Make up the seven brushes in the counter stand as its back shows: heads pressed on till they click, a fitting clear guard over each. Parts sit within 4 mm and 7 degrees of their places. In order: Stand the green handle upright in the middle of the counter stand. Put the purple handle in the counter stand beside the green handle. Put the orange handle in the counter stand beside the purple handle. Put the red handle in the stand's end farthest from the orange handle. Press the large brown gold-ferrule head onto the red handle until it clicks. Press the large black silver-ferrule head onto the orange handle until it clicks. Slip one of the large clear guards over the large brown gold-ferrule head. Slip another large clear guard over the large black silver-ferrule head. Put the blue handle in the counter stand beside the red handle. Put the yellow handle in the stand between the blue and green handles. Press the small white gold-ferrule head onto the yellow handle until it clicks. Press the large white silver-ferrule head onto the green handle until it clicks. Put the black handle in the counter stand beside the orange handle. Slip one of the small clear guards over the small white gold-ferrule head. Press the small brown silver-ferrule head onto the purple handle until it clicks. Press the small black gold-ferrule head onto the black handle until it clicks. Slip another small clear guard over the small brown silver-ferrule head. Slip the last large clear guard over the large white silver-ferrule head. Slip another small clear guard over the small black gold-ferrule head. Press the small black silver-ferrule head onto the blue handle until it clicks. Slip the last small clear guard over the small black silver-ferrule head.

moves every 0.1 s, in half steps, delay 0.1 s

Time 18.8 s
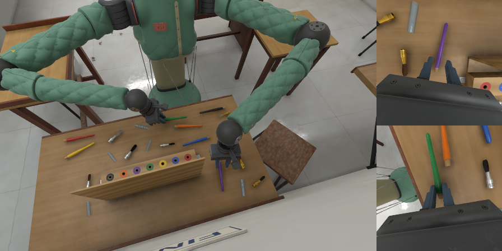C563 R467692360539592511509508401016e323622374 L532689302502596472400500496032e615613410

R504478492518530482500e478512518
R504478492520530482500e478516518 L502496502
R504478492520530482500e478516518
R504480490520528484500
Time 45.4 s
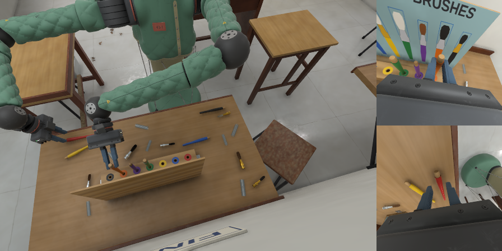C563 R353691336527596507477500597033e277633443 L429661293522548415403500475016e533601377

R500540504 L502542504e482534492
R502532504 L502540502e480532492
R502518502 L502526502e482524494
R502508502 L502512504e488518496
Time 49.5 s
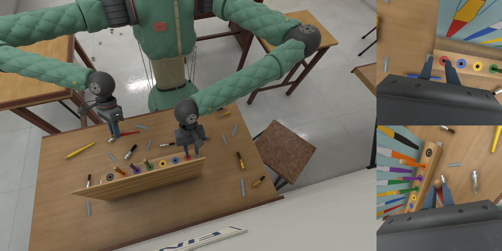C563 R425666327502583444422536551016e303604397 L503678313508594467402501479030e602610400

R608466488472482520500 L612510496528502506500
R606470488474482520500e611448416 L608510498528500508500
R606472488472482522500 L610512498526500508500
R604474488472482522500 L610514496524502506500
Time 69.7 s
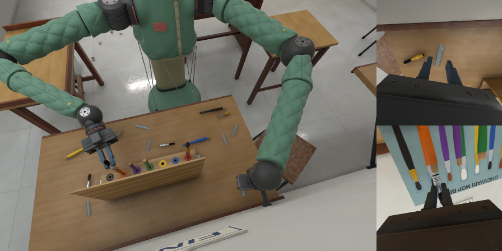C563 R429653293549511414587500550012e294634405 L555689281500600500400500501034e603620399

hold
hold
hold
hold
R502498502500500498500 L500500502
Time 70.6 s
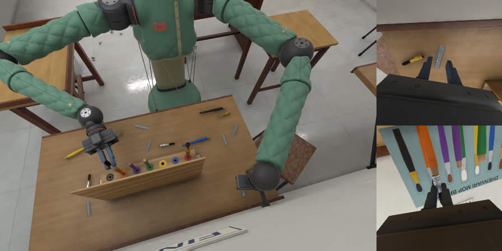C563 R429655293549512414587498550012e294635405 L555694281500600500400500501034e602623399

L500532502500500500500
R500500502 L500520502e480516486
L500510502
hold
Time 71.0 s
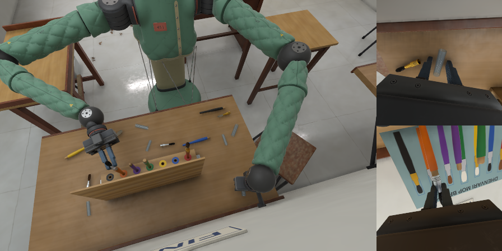C563 R429656293549511414587498550012e294635405 L555699281500600500400500501034e602626398

hold
L502498502500500500482
hold
hold
L500496504
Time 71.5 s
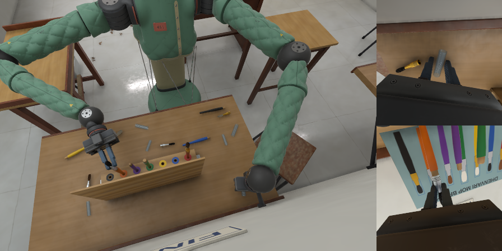C563 R429656293549511414587498550012e294635405 L555700281500600500400500501018e602626398

L500496504500500500497
hold
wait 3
R500504502
R500510502
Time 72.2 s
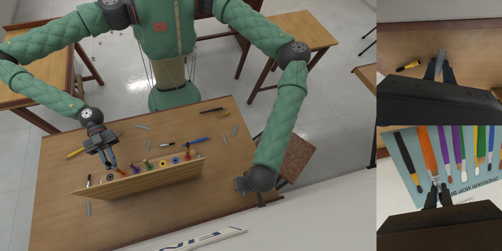C563 R429656293549511414587498550012e294635405 L555700281500600500400500501018e602625398

R502516504
R502520502
R500522502
R500524502
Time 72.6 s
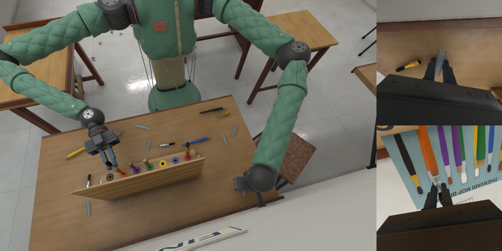C563 R429657293550509414587498550012e295636405 L555699281500600500400500501018e602625398

R500524500
R500524500
hold
hold
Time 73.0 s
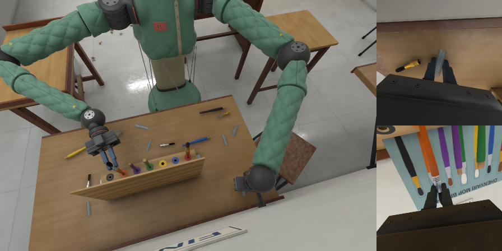C563 R429659293550509414587498550012e295637405 L555700281500600500400500501018e601626398

hold
R500508502
R500500502504500502518
R500498502
hold
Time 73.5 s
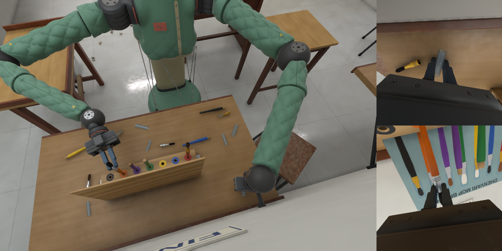C563 R429659292550510414587498550021e295637405 L555700281501600500400501501018e601626398

hold
hold
R500494506 L502492504
R498496510 L500488504498500500500
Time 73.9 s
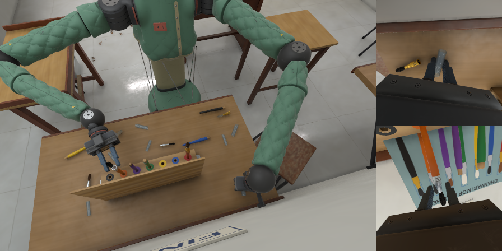C563 R429659293550511414587498550030e294637405 L555699281500600500400500501018e602625398

R492498522502500502500 L492472506492500500500
R489500536504498504500 L484454510486500500500
R489504550508494512500 L472438516474500500500
R493510558512490520503 L462430523466500501500e537468531
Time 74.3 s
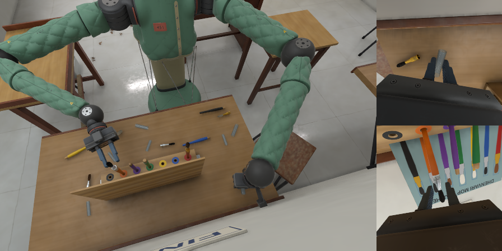C563 R427659298550514415586499550030e292636408 L552693282501600493400501501018e605623400

R501512562516486524500e488470516 L456428529462500501500
R507516560518484526500 L454432529462500503500
R511516556518482528500 L455436531462500503500
R513518558521482530500 L453434535460500501500
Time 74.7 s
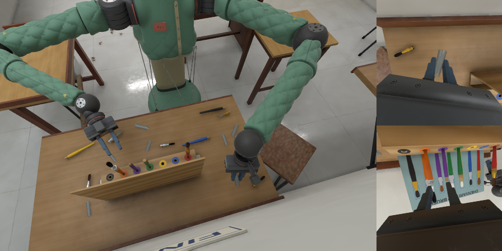C563 R428663312555536424579508561033e288629415 L541677288500592462400501500018e617613411

R513516558520482528500 L451434537460500501500
R513516558520482528500 L451432539460500501500e518482522
R515516556520482528500 L451436541462500501500e514484518
R517516554518480528500 L451438539462502501500
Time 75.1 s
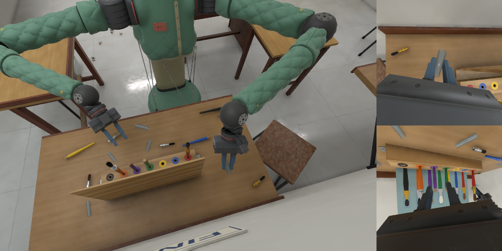C563 R430667322554555436569513571033e288627416 L532664295501579439400501500018e621610417

R519518554520480528500 L451440537462502501500
R519520554520480526500 L449442539460500501500
R519520554520480526500 L447446537460500501500
R515522550520480526500 L449448535460500501500e492514488
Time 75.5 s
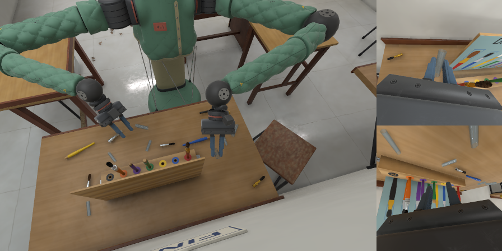C563 R433671333550573453555514582033e290624411 L521652303500559419400500500018e624609420

R517522550520478526500 L449448531460500501500
R515526550520478526500 L448452529460500501500
R515530548520478524500e535484451 L448460525460500501500
R513532546520480524500e535482451 L450464519460500501500
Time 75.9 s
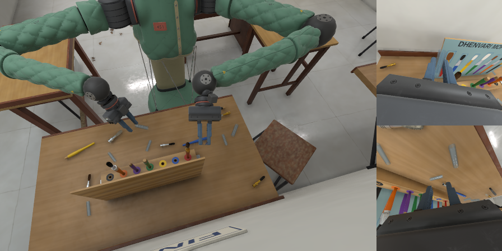C563 R436677344541587472539510591033e295621404 L509642309500533406400500500018e623612417

R513534546520480524500e537488449 L450468513460500499500
R511534540518480520500e537492453 L452476507462500499500
R507534532514484516500 L460484499470500501500
R502528520508492510500 L472494492480500500500
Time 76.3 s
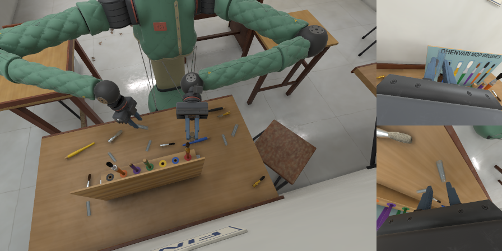C563 R438685352530595491524502597033e302618395 L499637311500506400400500500018e617618411

R502516512504496506500 L486496494490500500500
R502504506
L502498502
R502498502 Le496500496
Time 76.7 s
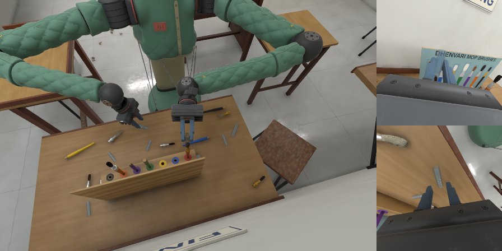C563 R439688354527596494521500598033e304618392 L496636310500500400400500500018e614622408

hold
hold
hold
hold
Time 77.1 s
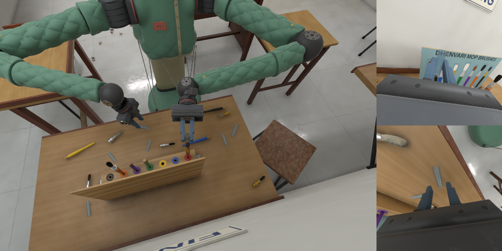C563 R439689354527596494521500598033e304617392 L496637310500500400400500500018e614621408

hold
R500500502 L502500502
R500506502 L502506502
R500522504500502500500 L502518502498500500500
R502536504 L502530502e494522494
R502540502 L502542502
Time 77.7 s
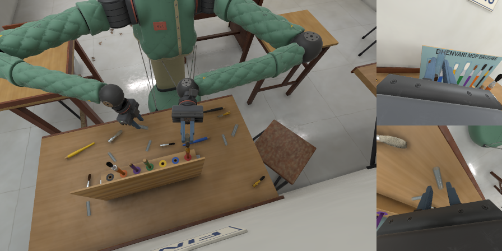C563 R438691354527596494522500598033e304618392 L496639310500500400400500500018e614623407

R502534502 L500548502
R500522502 L502550502e494536494
R500506502e506506494 L502540504e492526494
R500498504e506498494 L500526504
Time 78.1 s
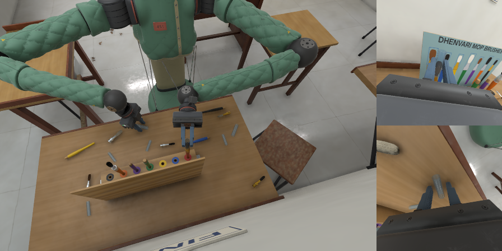C563 R439699354527596494522500597033e305622391 L496649309500499400400500500018e613629407

L500510504
L502506502
hold
R502498500
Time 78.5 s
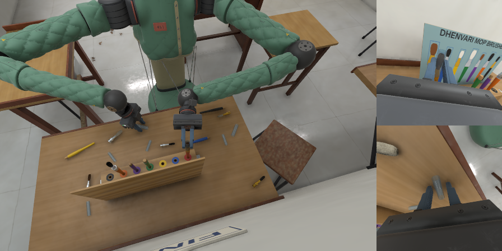C563 R438699354527596494522500597033e305621391 L496653310500499400400500500018e613631407

R502498500500502500482
hold
R502496502500500500500
hold
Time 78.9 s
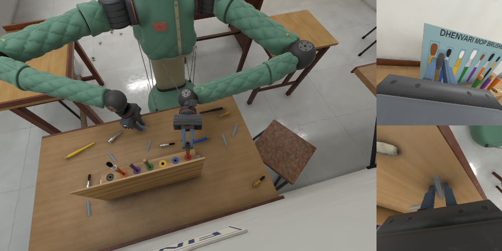C563 R438699354527596494523500597017e305621391 L496653309500499400400500500018e613631407

hold
R500498502
hold
hold
hold
L502498502500500500500
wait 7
L502496502500500500516
hold
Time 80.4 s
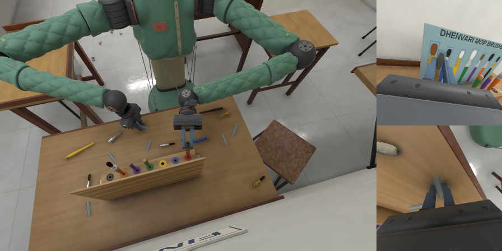C563 R438699354527596494523500597018e305621391 L496653309500499400400500500018e613631407

hold
hold
L500496504
R502494502 L500500506
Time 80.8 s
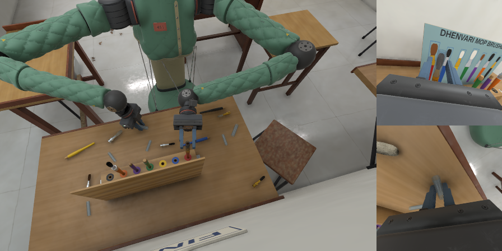C563 R438699354527596494523500597018e305621391 L496653309500499400400500500034e613631407

R502488502 L500502512502500500500
R500474498494496504500 L502502524502500498500
R498462490490490508500 L503500536504502496500e510496508
R496452482484484514500 L505506540512506492500e514480512
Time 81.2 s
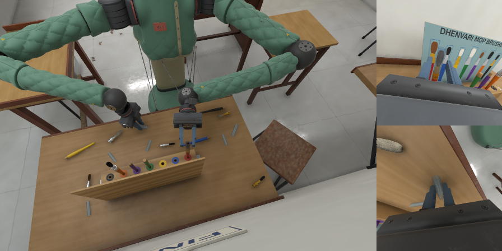C563 R438695353525597491519504598018e305619391 L496654314499501400400502501034e614631408

R496450476480482518500 L507510538520510488497
R496450472478478520500 L509514532524512482500
R495450470478478522500 L510514526528514480500
R493452468478478522500e526466478 L508516524530516479500e518444522
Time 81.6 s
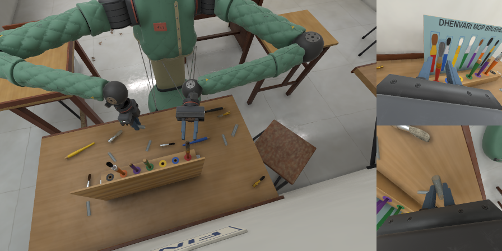C563 R437686347515597481505518598018e308615389 L497657320493515401401511509031e618625411

R493452468478478522500 L510516522528516480500e514440520
R493452468476476524500 L512514522528518480500e512438522
R493456468478478524500 L512518520528518482500
R495454466478478524500 L512516518528518482500
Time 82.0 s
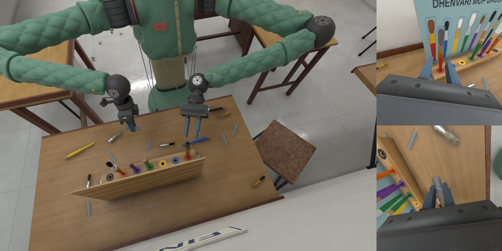C563 R435676340503594467484533593018e312608386 L499661324485537408406523525031e622612417

R495454466480478524500 L512516516528518482500
R495456466480480526500 L512514516528518482500
R495456466480480526500 L514514516528520480500e490430512
R495456466480480526500 L514516516528520482500e484432508
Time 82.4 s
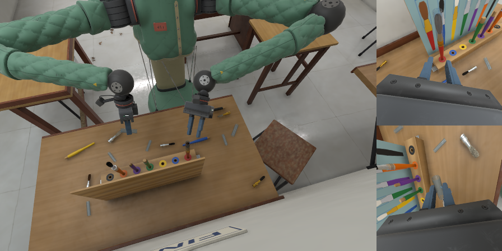C563 R434667332492588453463541584018e316603383 L502665327480556420414529542031e623600421

R493456466480478526500 L514516516528520482500e480436504
R495456464480478528500 L514518514528520482500e476440500
R495458464480480528500 L516518512526522484500e472444498
R495460462482482528500 L516520512526522484500e472452496
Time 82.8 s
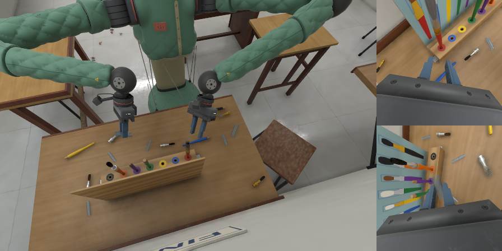C563 R433658323483577438440542568018e320596381 L505670330477575438428529563031e619582424

R495460462482482528500e522474490 L516520514528522484500
R495460464482482528500e520474492 L514520514528522486500
R495460464482482528500e520478492 L514522514526522486500
R495462462483482530500 L514526516528522486500
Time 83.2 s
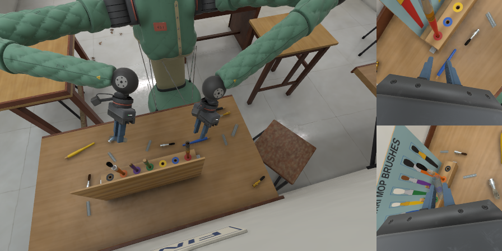C563 R431651316478566428426536556018e322591381 L508674331478587456440524577031e615576424

R495462460483482530500 L516526516528522486500
R495466462483484530500 L516528516526524486500
R495464462483484530500 L514530514526524486500
R495464462483484530500 L512530514526522488500
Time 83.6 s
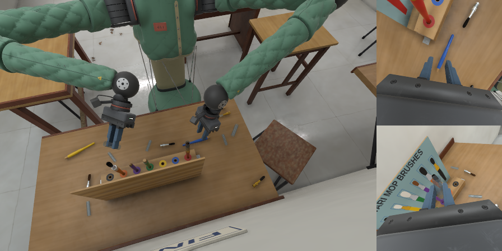C563 R430644306474550418412524542018e324588380 L511680334482596477457513589031e613578420

R495468462483486530500e518482494 L510530516524520490500
R495472462485486530500e518486492 L508528512516516494500
R495472462485488530500e510502490 L508524508510510496500
R495482470488492522500e504522486 L504512506
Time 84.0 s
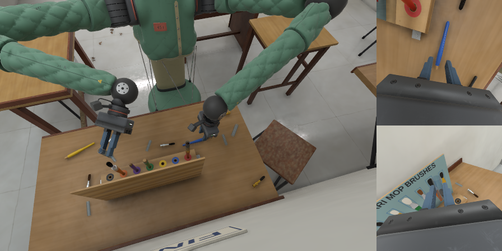C563 R429638297474534410405507530018e326584381 L513687336486599494470501595031e610583415

R496492476492494514500e500526488 L500506504
R498496486 L500500502500500500500
R500498496 L502498502
hold
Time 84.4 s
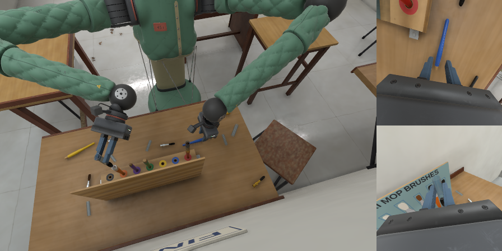C563 R428637293474528407404500527018e325587380 L513689337487599496471500596031e610584414

R502496502
hold
hold
hold
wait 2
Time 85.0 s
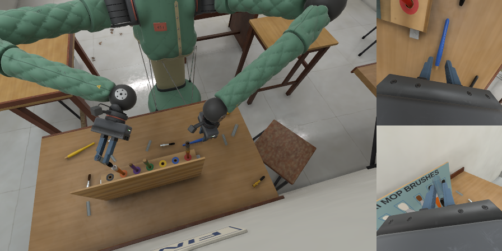C563 R428637292475528407404500527018e325587380 L513689336487599496470500596031e610584414

R502498504 L500500502
R502502504 L500506502
R502512504 L502522502
R502522504 L502536502e490526480
R502530502 L500540502
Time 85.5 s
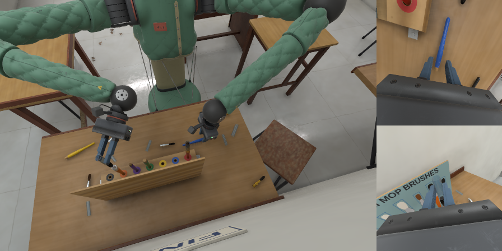C563 R428640293475528407404500526018e326588379 L513694336487599496470500596031e610587413

R502536502 L500534500
R502542502 L502522502
R502542504e508538480 L502508502
R500536504e502550482
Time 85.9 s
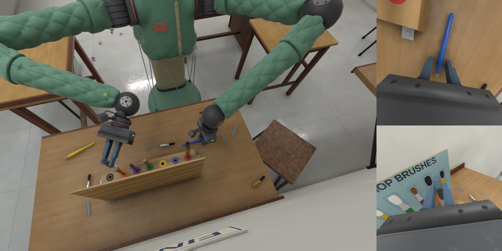C563 R428649293475528407404500526018e327593376 L513699336487599496470500596031e609589411

R500530504e504542484
R502518502
R502508502
hold
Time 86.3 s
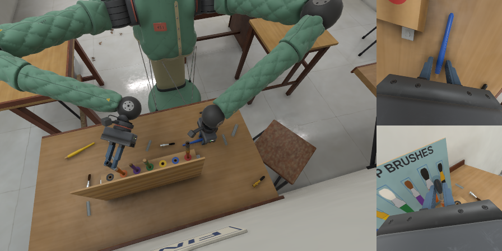C563 R428654293475528407404500527018e326599375 L513699336487599496470500596031e609589411

hold
L502498502500500500469
hold
hold
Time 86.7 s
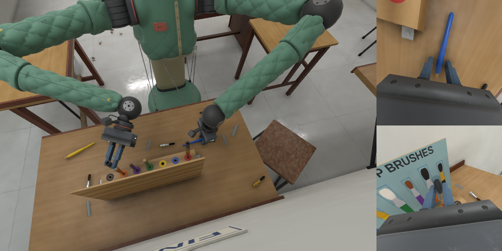C563 R428654293475527407404500527018e326599375 L513699336487599496470500596020e609589411

hold
hold
hold
R502496502500500500500
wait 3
R500496504500500500516
hold
hold
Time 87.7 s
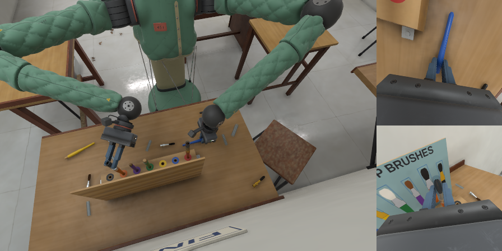C563 R428654293475528407404500527018e326599375 L513699336487599496470500596014e609589411

hold
hold
R502498504 L500494502
R504500506 L500492502
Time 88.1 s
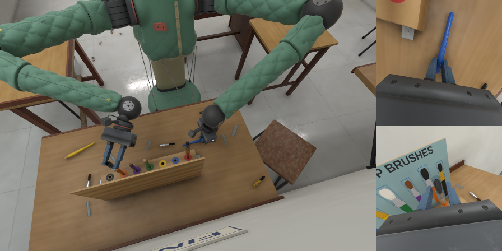C563 R428654293475528407404500527034e326599375 L513699336487599496470500596014e609589411

R504502520 L498482502498502496500
R503502536502500498500 L498468500496506490500
R493504546510504492500 L492458496492512482500
R479510550518508486497 L488456492488516476500e448454479
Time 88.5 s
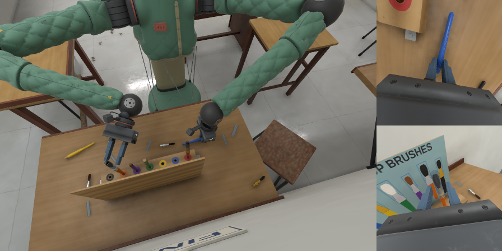C563 R428655298475529408404501527034e325599376 L513695336491599494473504596014e608586411

R465518547524510482500 L482456490486518472500e436444477
R457522543528512480500 L480456490485518470500
R451520535528512480500 L480458490485518468500
R449520531528512480500e457518539 L480458488487520468500
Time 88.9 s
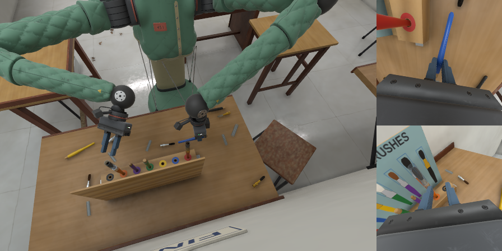C563 R420659307473549417407509535031e317602382 L509686333511598484489518598014e596574408

R442520527528514478500e453518545 L478458486487520468500
R438520523530514477500 L476458484487520468500
R434522519530516479500 L474460484487518468500
R432522515530516479500 L472460484487518468500e410464480
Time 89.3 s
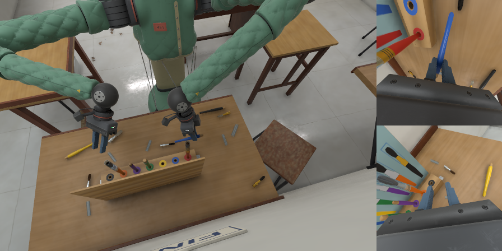C563 R407664312475569432413515546031e306606392 L503678330529591472508527596014e580563405

R432522513530516479500 L474462484489518466500e406466482
R432522513528514480500 L474464484489518466500e408472484
R432524511528516482500 L472466484489518466500e408480484
R432526511530516481500 L472466484489516466500e408482486
